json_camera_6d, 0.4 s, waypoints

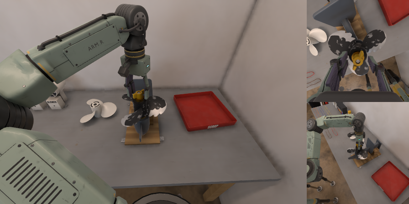R -58 -37 507, 0 75 66, 91 27 -31, 56. Base. Head 9 41. Camera 596, 0 -75 -66
{"arm": {"position": [-0.058, -0.037, 0.507], "rotation": [0.407, -0.606, 0.684, 0.913, 0.269, -0.305], "gripper": 0.056}, "base": [0.000, 0.000, 0.000], "head": [0.157, 0.721]}

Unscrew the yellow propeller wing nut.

{"arm": {"position": [-0.079, -0.064, 0.534], "rotation": [0.445, -0.594, 0.671, 0.896, 0.294, -0.334], "gripper": 0.056}, "base": [0.000, 0.000, 0.000], "head": [0.155, 0.721]}
